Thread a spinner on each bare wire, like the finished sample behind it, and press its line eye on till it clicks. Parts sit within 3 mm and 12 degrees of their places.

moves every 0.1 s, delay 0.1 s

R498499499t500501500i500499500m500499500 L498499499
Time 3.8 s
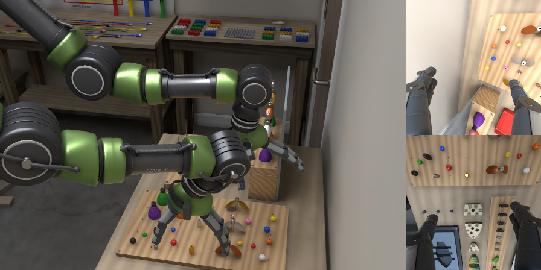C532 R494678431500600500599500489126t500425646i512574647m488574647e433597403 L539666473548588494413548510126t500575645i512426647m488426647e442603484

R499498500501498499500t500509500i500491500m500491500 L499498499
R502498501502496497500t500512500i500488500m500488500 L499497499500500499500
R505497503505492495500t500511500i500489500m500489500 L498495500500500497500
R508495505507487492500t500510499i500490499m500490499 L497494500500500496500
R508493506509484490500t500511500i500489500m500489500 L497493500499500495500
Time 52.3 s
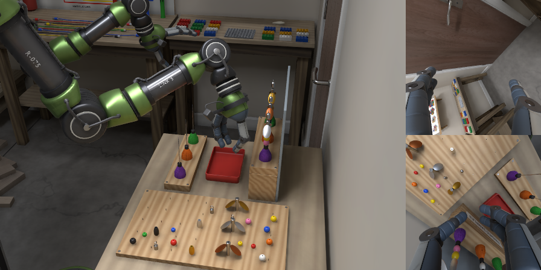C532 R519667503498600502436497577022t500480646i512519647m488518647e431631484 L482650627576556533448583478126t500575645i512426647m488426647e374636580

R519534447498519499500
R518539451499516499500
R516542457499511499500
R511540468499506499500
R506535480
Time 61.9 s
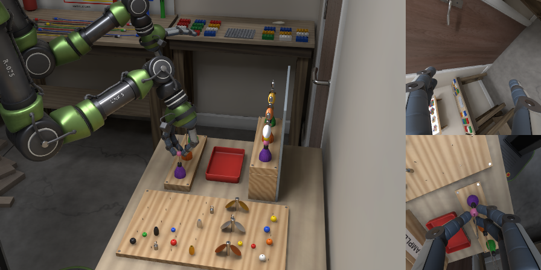C532 R484684524495600502411495545005t500488646i512514648m488507646e405638476 L482650627576556533448583478126t500575645i512426647m488426647e375636580

R499514500
R499506500
hold
R499500499
hold
Rt500502500i500495499
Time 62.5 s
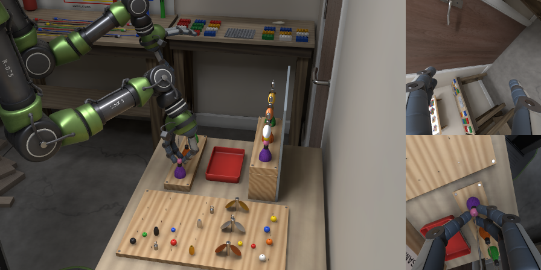C532 R484689524496600502411495545005t500488646i512514648m488507646e405639476 L482650627576556533448583478126t500575645i512426647m488426647e375636580

Rt500501500i500498500
Rt500499500i500501500m500501500
Rt500498500i500502500m500503500
Rt500496499i500504499m500504500
Rt500495500i500505500m500505500
Rt500493499i500506499m500509500
Rt500495500i500502500
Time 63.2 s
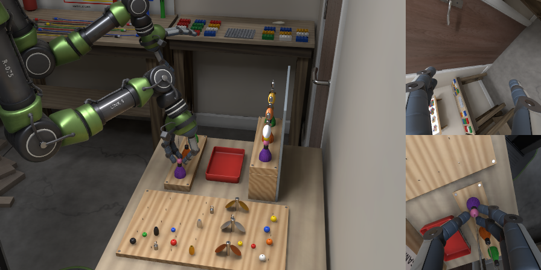C532 R484689524495600502411495545012t500484646i512517648m488510646e404639476 L482650627576556533448583478126t500575645i512426647m488426647e375636580

Ri500500499m500507500
hold
R499498499
R499492499
R499482499
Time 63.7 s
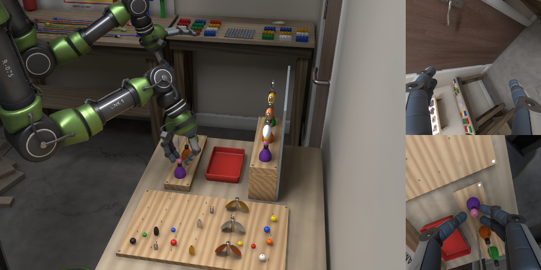C532 R484689524495600502411495545022t500480646i512519647m488519646e404639476 L482650627576556533448583478126t500575645i512426647m488426647e375636580

R500466500
R500452499
R502442497
R505440491
R513449477500502500500
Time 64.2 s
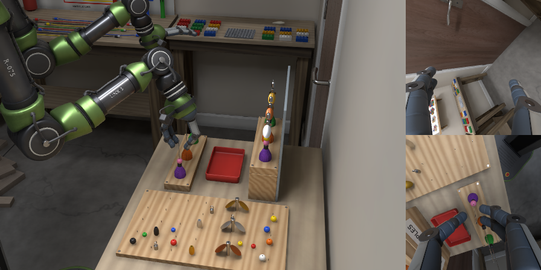C532 R485673523496600502411495545022t500480646i512519647m488519646e406638477 L482650627576556533448583478126t500575645i512426647m488426647e375636580

R522462463500505500500
R529479451499509500500
R533492446499512500500
R534504444499514499500
R534510443499515499500
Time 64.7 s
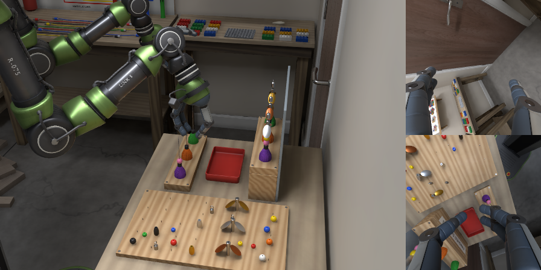C532 R495658508496600503415495553022t500480646i512519647m488519646e413637478 L482650627576556533448583478126t500575645i512426647m488426647e375636580

R534515444498515499500
R534518445498515498500
R533522446498515498500
R533525447499515498500
R532527448499514499500
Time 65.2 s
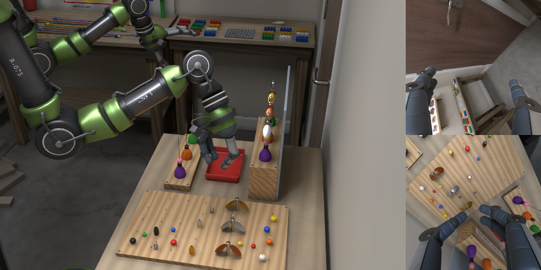C532 R513666480498600502432497573022t500480646i512519647m488519646e422635474 L482650627576556533448583478126t500575645i512426647m488426647e375636580

R532528448498515499500
R531530449498515499500
R530532451498514498500
R529535453499511498500
R527537456499508498500
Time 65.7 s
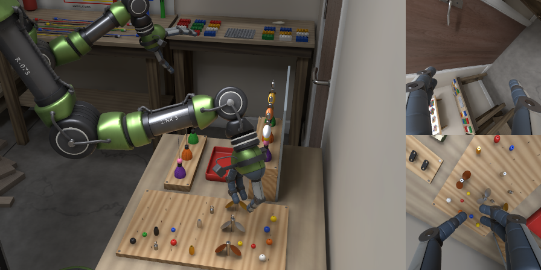C532 R526678460499600501448498585022t500480646i512519647m488519646e432632471 L482650627576556533448583478126t500575645i512426647m488426647e374636580

R522535465499505499500
R515531475
R508523487
R502516495
R499509500
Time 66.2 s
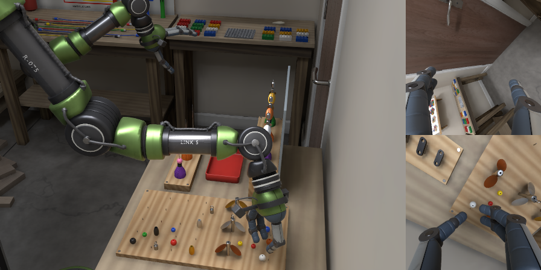C532 R536693445499600500455499589022t500480646i512519647m488519646e442627466 L482650626576556533448583478126t500575645i512426647m488426647e374636580

R498505501
hold
hold
hold
hold
hold
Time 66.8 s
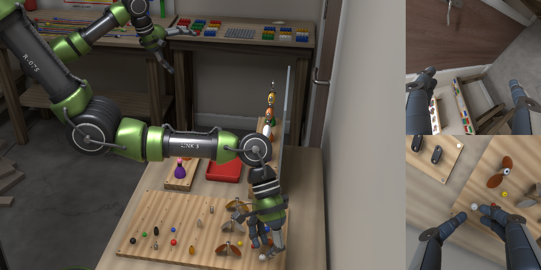C532 R536696445500600500455500589022t500480646i512519647m488519646e443627466 L482650626576556533448583478126t500575645i512426647m488426647e374636580

hold
hold
R499498501
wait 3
R499504501
R499509501
R499513501
R499514500
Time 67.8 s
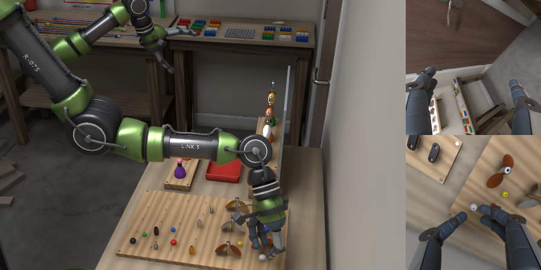C532 R536698445500600500455500589022t500480646i512519647m488519646e443627466 L482650627576556533448583478126t500575645i512426647m488426647e374636580

R499513500
R499509500
hold
R499501500
hold
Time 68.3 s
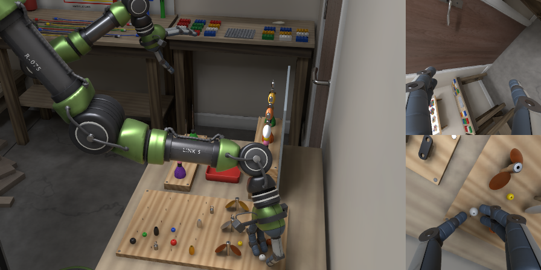C532 R536703445500600500455500589022t500480646i512519647m488519646e444626466 L482650627576556533448583478126t500575645i512426647m488426647e374636580

hold
Rt500505500i500496500m500497501
Ri500495500m500496501
Rt500506500i500495500
Rt500506500i500495500m500494500
Rt500506500i500495500m500494500
Rt500501500i500499500m500494500
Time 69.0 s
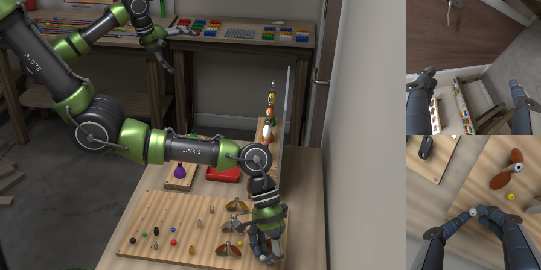C532 R536703445500600500455500589012t500485646i512514647m488515647e444626466 L482650627576556533448583478126t500575645i512426647m488426647e374636580

Rm500494499
Rm500494499
Rt500502499i500498499m500497499
Rt500504499i500497499
Rm500501500
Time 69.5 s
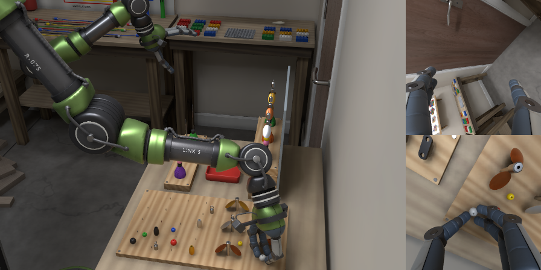C532 R536703445500600500455500589007t500486646i512514647m488507646e444626466 L482650627576556533448583478126t500575645i512426647m488426647e374636580

Ri500497499
Rt500502499
R498497501
R498495501
R499490501
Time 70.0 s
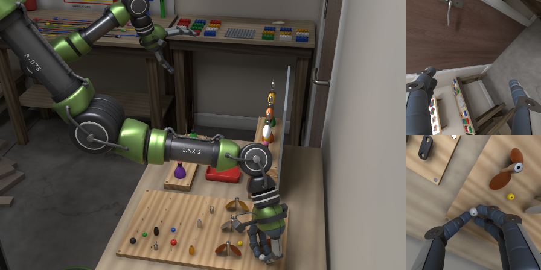C532 R536703445500600500455500589006t500488646i512514647m488508646e444626466 L482650627576556533448583478126t500575645i512426647m488426647e374636580

R498485502
R495474510
R489464520
R484459533500498500500
R480460542500496500500
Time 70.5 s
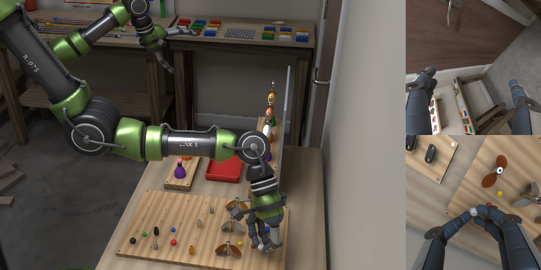C532 R535694448500600500455500589006t500488645i512514647m488508646e441628468 L482650626576556533448583478126t500575645i512426647m488426647e374636580

R477465549501492501500
R475469552501489501500
R474473554501487501500
R474475555501486501500
R474477555502486501500
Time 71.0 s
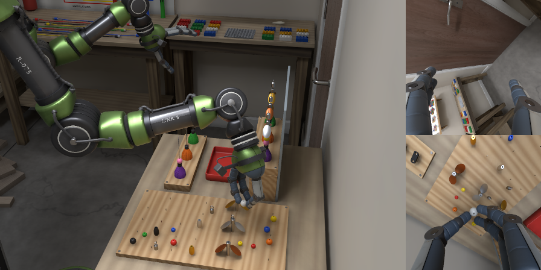C532 R525679469500600500444500583006t500488645i512514647m488508646e430633473 L482650627576556533448583478126t500575645i512426647m488426647e374636580

R474478556502486501500
R474480556501487501500
R474481557501487501500
R474483557501487502500
R473484557501486502500
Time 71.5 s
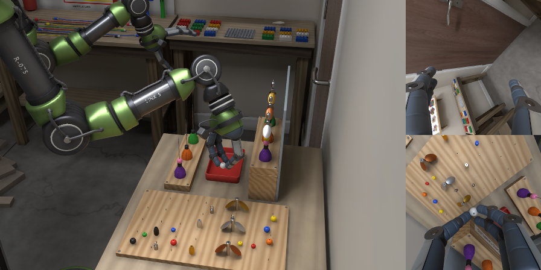C532 R513669495499600501428498569006t500488645i512514647m488508646e422635478 L482650627576556533448583478126t500575645i512426647m488426647e375636580

R473485557501486501500
R473486557502486501500
R473487557502486501500
R474488558501487501500
R474491557501490501500
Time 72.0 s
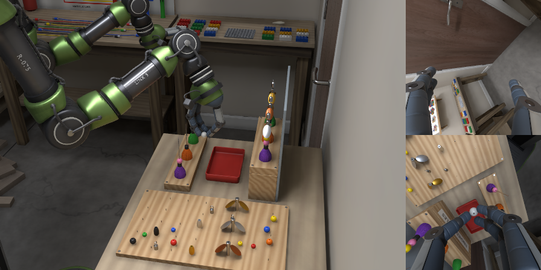C532 R501663521497600502414496552006t500488645i512514647m488508646e419635484 L482650627576556533448583478126t500575645i512426647m488426647e375636580

R474493555501493501500
R478496547501496501500
R482499536
R489502523
R493504512
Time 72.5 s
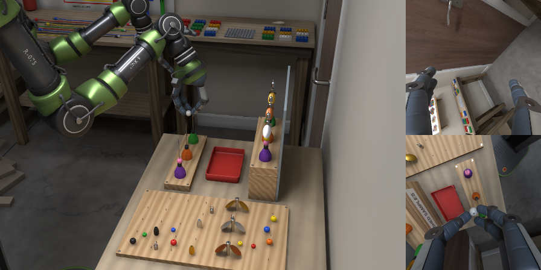C532 R490660545495600502409495542006t500488645i512514647m488508646e420633493 L482651627576556533448583478126t500575645i512426647m488426647e375636580

R497504504
R498503501
hold
hold
hold
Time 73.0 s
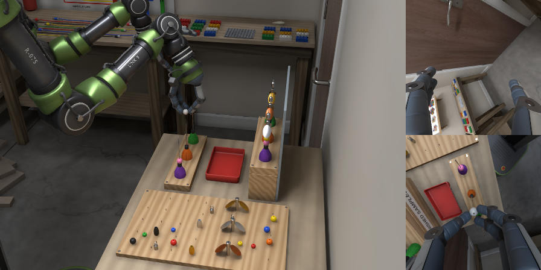C532 R489662547495600502409495542006t500488645i512514647m488508646e419633494 L482650627576556533448583478126t500575645i512426647m488426647e374636580

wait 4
R500500498
R500500497
hold
hold
hold
R499505500
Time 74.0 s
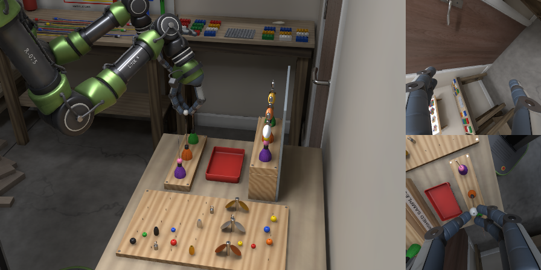C532 R489662547495600502409495542006t500488645i512514647m488508646e419633493 L482650627576556533448583478126t500575645i512426647m488426647e374636580

R498510500
R498511499
R499508499
R499505499
R499503499
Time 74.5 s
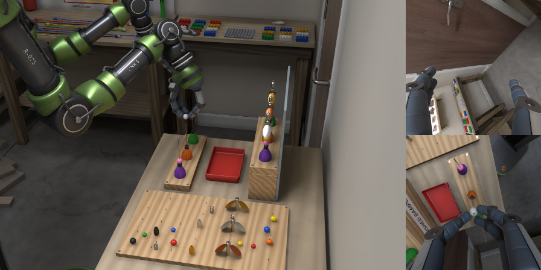C532 R489666547495600502409495542006t500488645i512514647m488508646e419634493 L482650627576556533448583478126t500575645i512426647m488426647e374636580

R499503499
R500503499
hold
hold
hold
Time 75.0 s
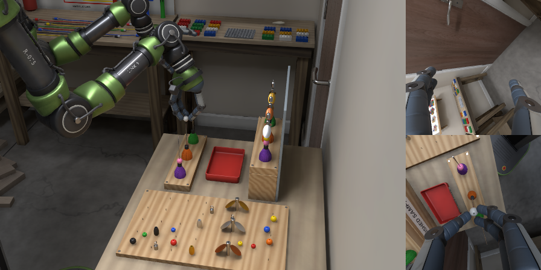C532 R489667547495600502409495542006t500488645i512514647m488508646e418634492 L482650627576556533448583478126t500575645i512426647m488426647e375636580

R499507499
R499515499
R499526499
R499533499
R499538499
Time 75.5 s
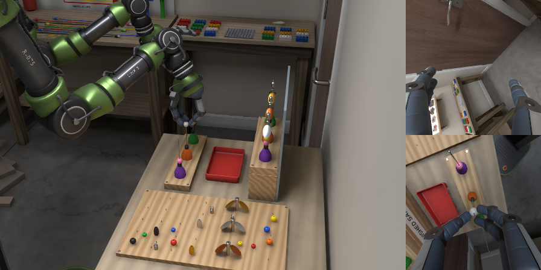C532 R489674547495600502409495542006t500488645i512514647m488508646e418634491 L482650627576556533448583478126t500575645i512426647m488426647e375636580

R499537499
R499532499
R499525499
R499514499
hold
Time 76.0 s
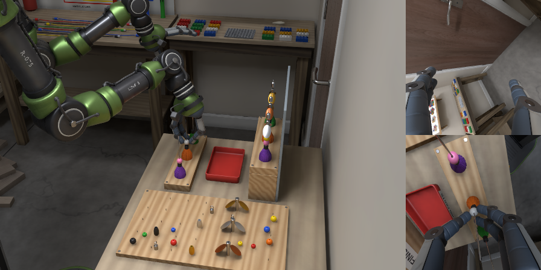C532 R489688547495600502410495542006t500488645i512514647m488508646e416635490 L482650627576556533448583478126t500575645i512426647m488426647e375636580

hold
R499500499
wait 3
Rt500501500i500498499
Rt500499500i500499500
Rt500498500i500502500m500502500
Rt500497500i500503500m500503500
Rt500496500i500504500m500505500
Rt500495500i500505500m500508500
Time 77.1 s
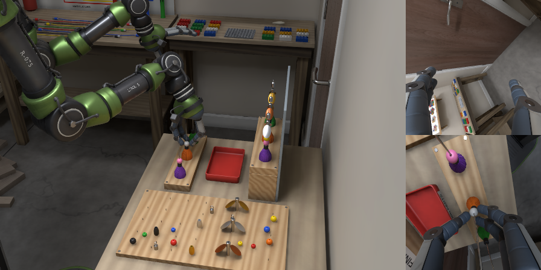C532 R489689547495600502409495542010t500486645i512516647m488509646e416635490 L482650627576556533448583478126t500575645i512426647m488426647e375636580

Ri500501500m500507500
Rt500498500
Rm500503500
hold
R499495500
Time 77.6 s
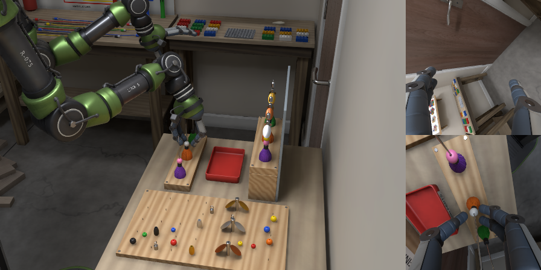C532 R489689547495600502409495542019t500481645i512518647m488517646e416635490 L482650627576556533448583478126t500575645i512426647m488426647e375636580

R499489500
R500477500
R500463499
R500450498
R499442496
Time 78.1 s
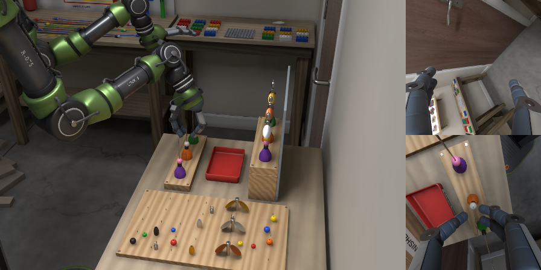C532 R489680547495600502409495542020t500481645i512518647m488518646e416635490 L482650627576556533448583478126t500575645i512426647m488426647e375636580

R499444486
R500452472
R501466457
R502481445
R502494438500501501500
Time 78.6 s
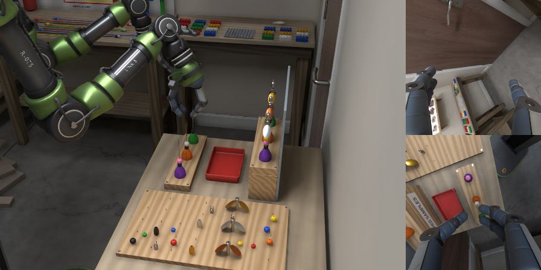C532 R490659536495600503409495542020t500481645i512518647m488518646e417635489 L482651627576556533448583478126t500575645i512426647m488426647e374636580

R502503436
R502508437
R502513438
R502516439499501500500
R502519439
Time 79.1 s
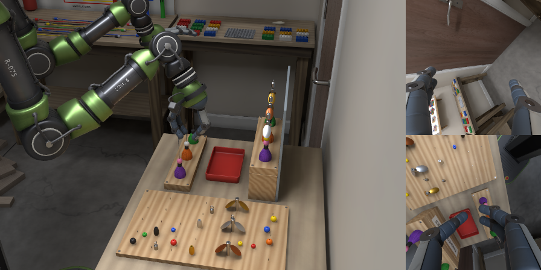C532 R491661508494600503410494543020t500481645i512518647m488518646e410638477 L482650627576556533448583478126t500575645i512426647m488426647e375636580

R502521440500501500500
R502523441
R502525442500501500500
R501526443
R501528443
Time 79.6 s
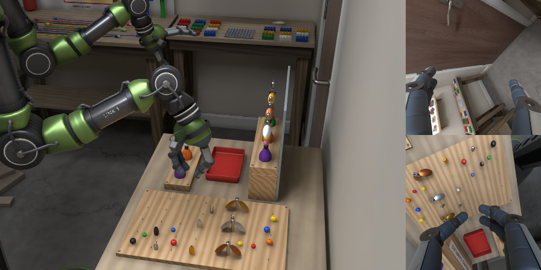C532 R493672481494600504411493544020t500481645i512518647m488518646e400639470 L482650627576556533448583478126t500575645i512426647m488426647e375636580

R501529444
R501532446499501500500
R501534450
R501533458
R501530470
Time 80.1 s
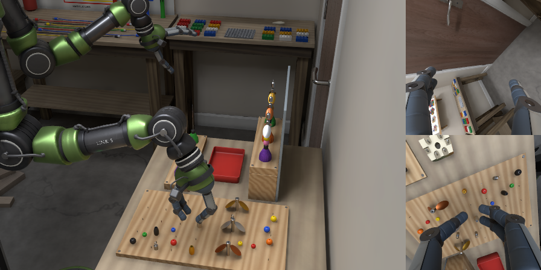C532 R494686457493600503411492545020t500481645i512518647m488518646e397639469 L482650627576556533448583478126t500575645i512426647m488426647e375636580

R500523482
R499516492
R499510498
R499506500
hold
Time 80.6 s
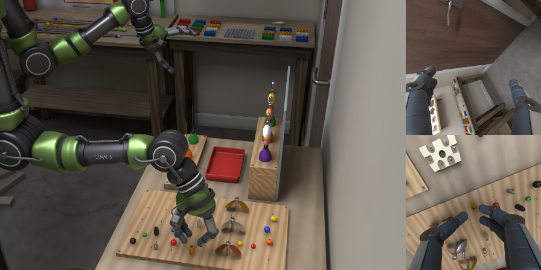C532 R495695451493600503411493545020t500481645i512518647m488518646e397639469 L482650627576556533448583478126t500575645i512426647m488426647e375636580

R499500500
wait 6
R499499501
hold
hold
hold
R499504500
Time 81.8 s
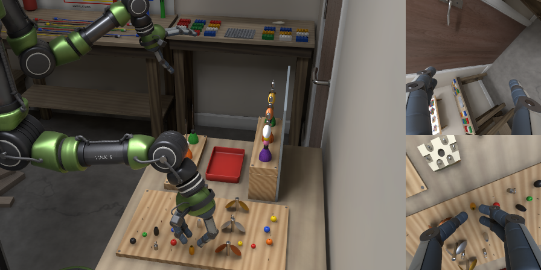C532 R495695451493600503411493545020t500481645i512518647m488518646e397639469 L482650627576556533448583478126t500575645i512426647m488426647e375636580

R499509500
R499514500
R499515500
R499513500
R499510500
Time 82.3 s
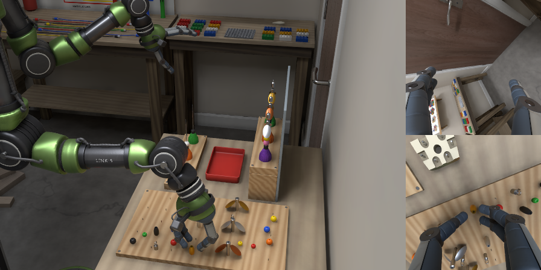C532 R495700451493600503411493545020t500481645i512518647m488518646e397639469 L482650627576556533448583478126t500575645i512426647m488426647e375636580

R499505500
hold
hold
hold
Rt500505500i500494499m500496500
hold
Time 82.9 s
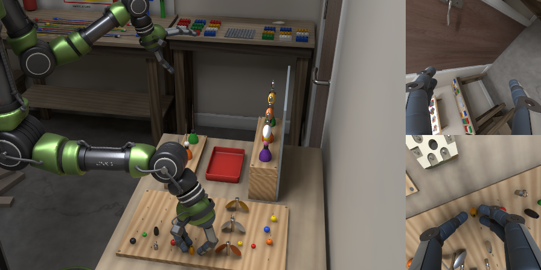C532 R495702451493600503411493545019t500481645i512518647m488518646e397639469 L482650627576556533448583478126t500575645i512426647m488426647e375636580

Rt500505500i500494500
Rt500505500i500495500m500496500
Rt500505500i500501500m500496500
Rt500503500m500496500
Rt500500499i500501499m500496500
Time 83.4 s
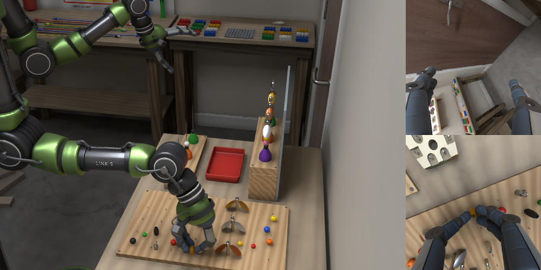C532 R495702451493600503411493545008t500488646i512514647m488512646e397639469 L482650627576556533448583478126t500575645i512426647m488426647e375636580

Rm500496500
Rm500496501
Rt500499500m500496500
Rt500501500m500500499
Rt500503499i500497499m500499498
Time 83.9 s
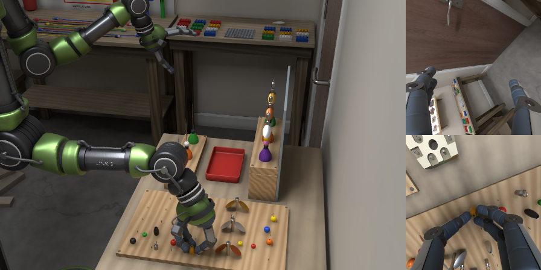C532 R495702451493600503411493545006t500487645i512514646m488507647e397639469 L482650627576556533448583478126t500575645i512426647m488426647e375636580

Rm500500499
hold
hold
R499497500
R499493500
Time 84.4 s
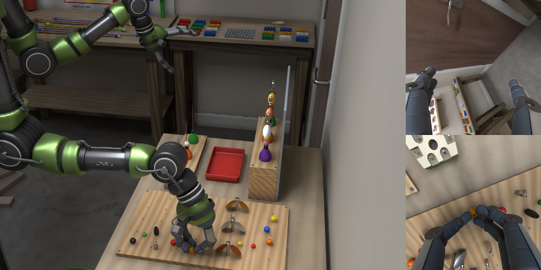C532 R495702451493600503411493545004t500489645i512514646m488506645e397639469 L482650627576556533448583478126t500575645i512426647m488426647e375636580

R499489500
R499481505
R499469515
R499461528
R499459540
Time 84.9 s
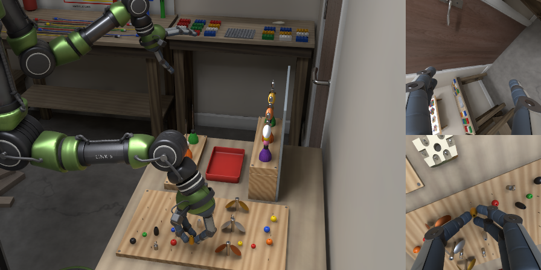C532 R495694454494600503411493545004t500489645i512514646m488506645e396639469 L482650627576556533448583478126t500575645i512426647m488426647e375636580

R499462548501498500500
R499466553501497500500
R499469556501496500500
R499472557500496500500
R499474558500496500500
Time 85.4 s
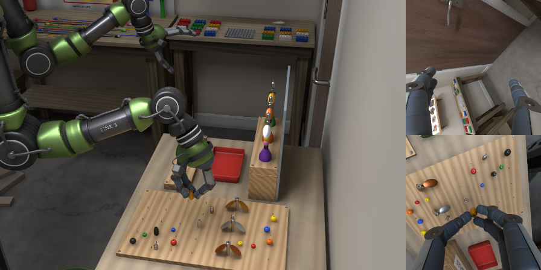C532 R494678477494600503409493542004t500489645i512514646m488506645e397639469 L482650627576556533448583478126t500575645i512426647m488426647e375636580

R499476559501497500500
R499478560501497501500
R499479560501496501500
R499481561500496500500
R499482561501496500500
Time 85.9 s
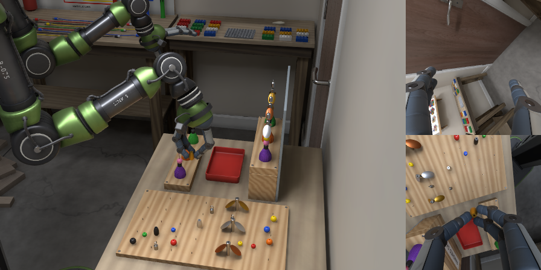C532 R494668504493600502407493537004t500489645i512514646m488506645e406639473 L482650627576556533448583478126t500575645i512426647m488426647e375636580

R499483561501496500500
R499484561501496500500
R499485561500496500500
R499486562500496500500
R499488562501496500500
